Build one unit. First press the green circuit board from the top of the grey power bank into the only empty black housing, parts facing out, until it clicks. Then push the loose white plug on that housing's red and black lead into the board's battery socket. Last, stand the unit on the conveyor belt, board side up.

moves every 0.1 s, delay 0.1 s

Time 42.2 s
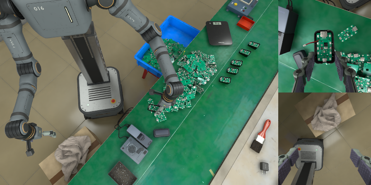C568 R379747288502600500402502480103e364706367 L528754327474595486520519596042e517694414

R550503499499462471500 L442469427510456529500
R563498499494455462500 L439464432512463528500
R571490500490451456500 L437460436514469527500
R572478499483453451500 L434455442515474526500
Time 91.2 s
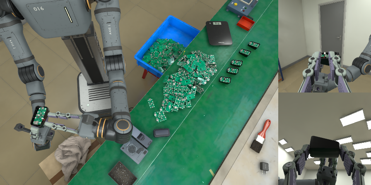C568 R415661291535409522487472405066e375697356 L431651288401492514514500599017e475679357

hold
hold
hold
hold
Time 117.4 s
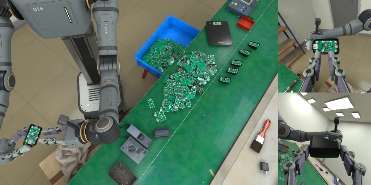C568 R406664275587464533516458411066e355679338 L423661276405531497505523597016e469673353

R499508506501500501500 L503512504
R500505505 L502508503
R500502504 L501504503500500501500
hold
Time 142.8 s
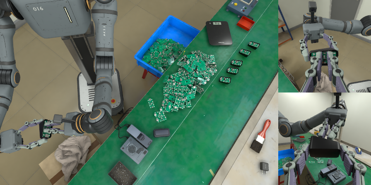C568 R407681284595492530529493405066e350692349 L418675287409542500498497600012e462685361

R497512496491500502500 L506511497507498498540
R500514495489501502500 L504515496511497498530
R502514495487501502500 L503518496512497497500
R502514495487501502500 L503519496512496497500
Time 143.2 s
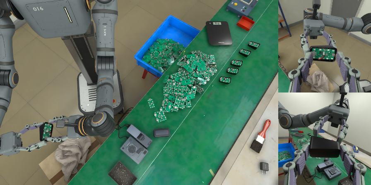C568 R406686282595497530529484406066e350690347 L420679285410544501496488599057e464684360

R503515495486501502500 L503518496512496496500
R503515495486500502500 L503517496513495496500
R503514496487500502500 L503517496513495496500
R503513496487500502500 L503517497513495496500
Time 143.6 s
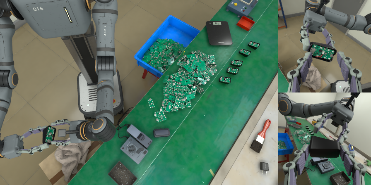C568 R407691280595503530529470409066e351688345 L421685283412547504490474596056e464683359

R503513497487500501500 L503517498513495496500
R503512498487499501500 L503516498513494496500
R503512498487499501500 L504515498513494496500
R503512499488499501500 L504514499514493497500
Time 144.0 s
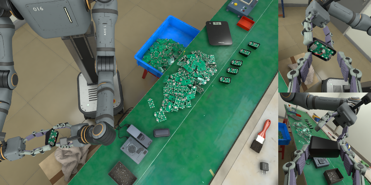C568 R408695278595509529530458415066e353686344 L422691282414550506483461590056e465681358

R503512500488499500500 L504514500514493497500
R503511500489498500500 L503514501515493497500
R504510501489498500500 L503513501515493497500
R504509502490498500500 L504512502515492497500
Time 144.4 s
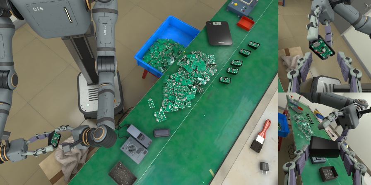C568 R409700277595513530532447422066e354685343 L423696281415552508475447581056e465680357

R504509503490498500500 L504511502516492497500
R504508504491497500500 L504510504517491497500
R504507505491497499500 L504509504517491497500
R504506505493497499500 L503508505515492498500
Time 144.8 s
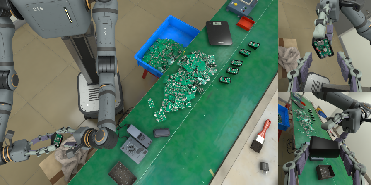C568 R410703278594516531534438429066e355684342 L424700281416553510466434567056e466680357

R503504504494498499500 L503506504512494498500
L502503504508496499500
R501500503
hold
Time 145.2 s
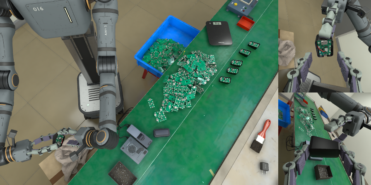C568 R411705278593517532535434434066e356683341 L425702282416553511461426555056e466680357

hold
L500499502
hold
L496501501
L488504501500499499500
L481507500500498498500
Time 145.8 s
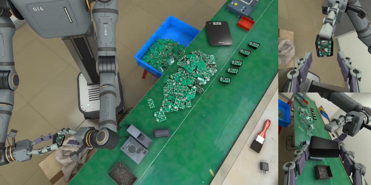C568 R411705278593517532535434434066e356683341 L425702282416553511460426554056e466680357

L477509500501497497500
L481507501
L488504501
hold
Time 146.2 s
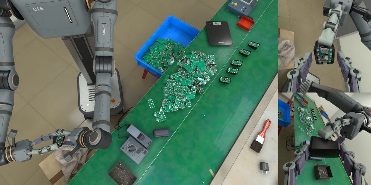C568 R411705278593517532535434434066e356683341 L418705281417555510457427553056e462681358

hold
hold
L500499502500499500476
hold
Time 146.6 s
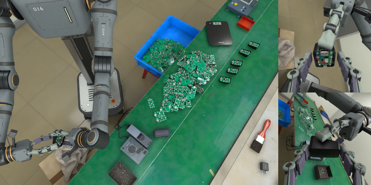C568 R411705278593517532535434434066e356683341 L417706281417555509457427552056e461681358

hold
hold
L501498502
hold
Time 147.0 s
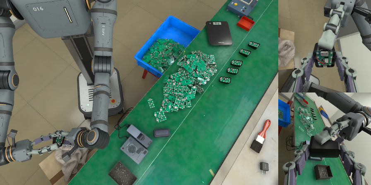C568 R411705278593517532535434434066e356683341 L417706281417555509456427552042e461681358

hold
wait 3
R500498503500500500518
hold
hold
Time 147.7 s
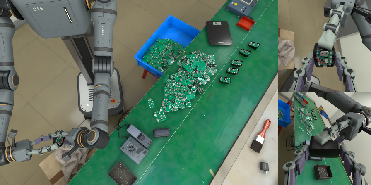C568 R411705278593517532535434434066e356683341 L417706281417555509456427552041e461681358

hold
hold
hold
hold
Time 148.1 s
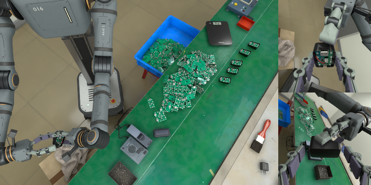C568 R411705278593517532535434434084e356684342 L417706281417555509456427552041e461681358

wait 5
L508498506
L517497511
L527497516499500500500
L535500518497500500500
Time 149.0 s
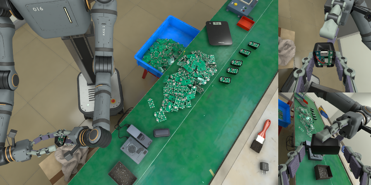C568 R411705278593516532534434434084e356683341 L420705283417556508456427552041e462683359

L545512512491500497500
L553525504484500493500
L561539495477500488500
L568548489473500483500
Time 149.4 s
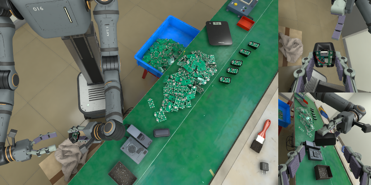C568 R411705279593516532535434434084e356683341 L434710286420560501453435560041e468690364

L574553487470502479500
L580554488469505475500
L584551492470508471500
L588548496471510468500
